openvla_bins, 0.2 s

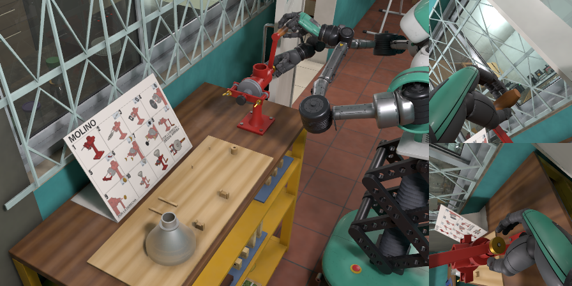R 217 -282 1712, -51 54 -67, -73 15 67, 51, tips 15 15 125, 24 79 126, 7 83 125, -10 41 64, -21 40 58. L 251 -409 1633, -80 22 55, 44 85 30, 22, tips 16 -27 124, 24 -63 125, 7 -63 125, -10 -43 56, -22 -42 51. Base. Camera 1024, 0 -79 -62

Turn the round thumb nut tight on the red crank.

127 128 128 159 93 170 122 128 128 128 128 128 128 128 127 128 128 128 128 128 128 128 128 128 128 128 128 128 18 128 128 128 128 128 128 128 128 128 128 128 128 128 128 128 128 128 128
